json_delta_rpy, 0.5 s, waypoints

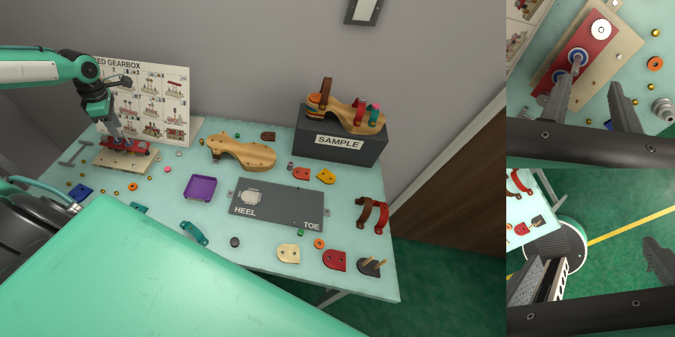R 495 -412 522, 0 0 -100, 0 -100 0, 110. L 416 679 153, 0 1 -100, -73 -69 -1, 40. Base. Head 27 52. Camera 121 35 659, 55 28 -79, 46 -89 0

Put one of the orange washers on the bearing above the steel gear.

{"right": {"position": {"x": -0.2, "y": -0.7, "z": -0.5}}, "left": {"position": {"x": -76.4, "y": -64.7, "z": -47.8}, "rotation": {"roll": -0.1, "pitch": -0.3, "yaw": 6.7}, "grip": 0.50}, "base": {"forward": 0.0, "left": -0.1, "turn_left": 0.0}, "head": {"pan": -0.1, "tilt": 0.0}}
